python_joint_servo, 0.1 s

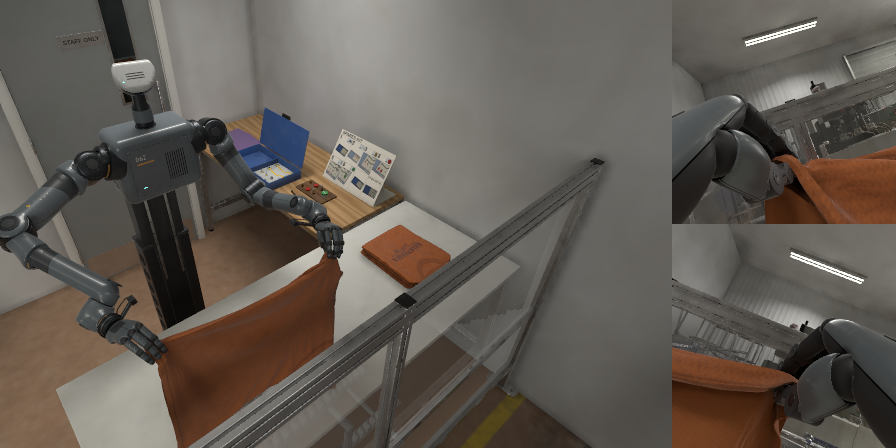R joints 37 73 -51 94 113 20 -21, 732 -323 1256, 76 35 -55, 59 -1 81, 0, tips 18 47 120, 24 58 125, 6 55 124, -13 51 121. L joints 19 19 4 94 62 -25 -24, 738 247 1259, 73 -43 -53, -59 0 -81, 0, tips 16 -44 121, 24 -56 126, 6 -53 125, -13 -48 121. Torso joints 910. Base. Camera 1533 -473 2195, -58 54 -60, 67 74 2
right.servo_j([0.653, 1.280, -0.895, 1.639, 1.971, 0.349, -0.367])
right.gripper.move(0.000)
right.move_thumb(0.018, 0.047, 0.120)
right.move_index(0.024, 0.058, 0.125)
right.move_middle(0.006, 0.055, 0.124)
right.move_ring(-0.013, 0.051, 0.121)
left.servo_j([0.329, 0.328, 0.067, 1.639, 1.081, -0.443, -0.425])
left.gripper.move(0.000)
left.move_thumb(0.016, -0.044, 0.121)
left.move_index(0.024, -0.056, 0.126)
left.move_middle(0.006, -0.053, 0.125)
left.move_ring(-0.013, -0.048, 0.121)
torso.move(0.910)
base.move(0.000, 0.000, 0.000)

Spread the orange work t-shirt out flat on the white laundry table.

right.servo_j([0.654, 1.277, -0.894, 1.636, 1.966, 0.345, -0.362])
right.move_thumb(0.021, 0.069, 0.108)
right.move_index(0.022, 0.036, 0.115)
right.move_middle(0.006, 0.046, 0.119)
left.servo_j([0.331, 0.331, 0.067, 1.637, 1.083, -0.445, -0.424])
left.move_thumb(0.021, -0.069, 0.108)
left.move_index(0.022, -0.033, 0.115)
left.move_middle(0.006, -0.043, 0.120)
left.move_ring(-0.013, -0.047, 0.121)
